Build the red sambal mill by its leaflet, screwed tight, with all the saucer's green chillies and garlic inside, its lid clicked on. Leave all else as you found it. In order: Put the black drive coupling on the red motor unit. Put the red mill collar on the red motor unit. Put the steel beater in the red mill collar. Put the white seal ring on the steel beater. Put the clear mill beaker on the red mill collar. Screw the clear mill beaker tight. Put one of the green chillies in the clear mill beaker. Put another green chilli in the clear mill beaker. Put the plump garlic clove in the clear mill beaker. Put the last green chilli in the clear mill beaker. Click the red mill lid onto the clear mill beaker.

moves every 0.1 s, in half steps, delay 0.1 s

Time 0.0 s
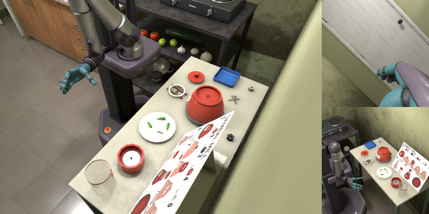C550 R419660415539502408409484461096t515488623i521606624m504606625r487607622l472604602e423580470

hold
R502498500
R502490500e500490500
R502480500e500480500
R500468500e498468499
R500458500e498458499
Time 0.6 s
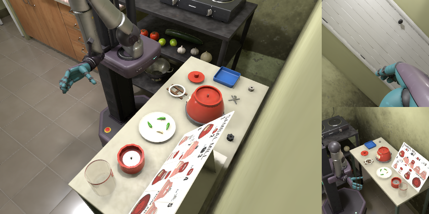C550 R419658415539501408409484461096t515488623i521606624m504606625r487607622l472604602e423578470

R500446500e502446501
R500436502e510436508
R500430502e515432511
R502432501e515432509
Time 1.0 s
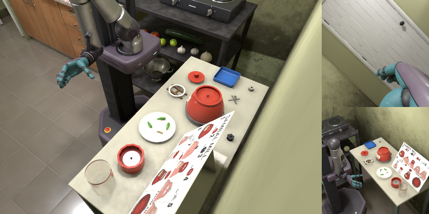C550 R419650415539501408409484461096t515488623i521606624m504606625r487607622l472604602e424571471

R502436500e509436504
R502440500e504440501
R500444500e498444499
R500442500e498444500
